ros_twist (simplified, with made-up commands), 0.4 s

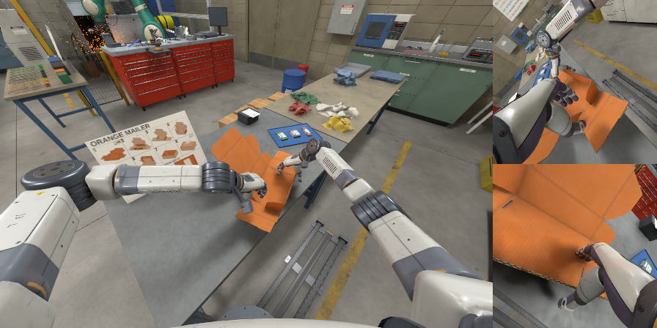R 670 -247 826, -12 -9 -99, 60 79 -14, 96, tips 15 -8 123, 21 106 124, 4 106 125, -13 107 122, -28 105 102. L 456 -46 960, 5 -7 -100, -57 82 -8, 44, tips 15 -18 124, 21 -76 125, 4 -78 125, -12 -78 122, -28 -80 109. Base. Head -2 45. Camera 129 -3 1460, 71 -3 -70, -4 -100 0

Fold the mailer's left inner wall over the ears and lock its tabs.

right_twist: {linear: {x: 0.000, y: 0.000, z: 0.000}, angular: {x: 0.00, y: 0.00, z: 0.00}}
right_gripper: {position: 0.096}
right_thumb: {thumb_x: 0.000, thumb_y: 0.000, thumb_z: 0.000}
right_index: {index_x: 0.000, index_y: 0.000, index_z: 0.000}
right_middle: {middle_x: 0.000, middle_y: 0.000, middle_z: 0.000}
right_ring: {ring_x: 0.000, ring_y: 0.000, ring_z: 0.000}
right_little: {little_x: 0.000, little_y: 0.000, little_z: 0.000}
left_twist: {linear: {x: -0.187, y: 0.105, z: -0.058}, angular: {x: -0.27, y: -0.18, z: -0.05}}
left_gripper: {position: 0.047}
left_thumb: {thumb_x: 0.000, thumb_y: 0.001, thumb_z: -0.003}
left_index: {index_x: 0.000, index_y: 0.000, index_z: 0.000}
left_middle: {middle_x: 0.000, middle_y: 0.000, middle_z: 0.000}
left_ring: {ring_x: 0.000, ring_y: 0.000, ring_z: 0.000}
left_little: {little_x: 0.000, little_y: 0.000, little_z: 0.000}
cmd_vel: {linear: {x: 0.000, y: 0.000}, angular: {z: 0.000}}
head: {pan: 0.00, tilt: 0.00}
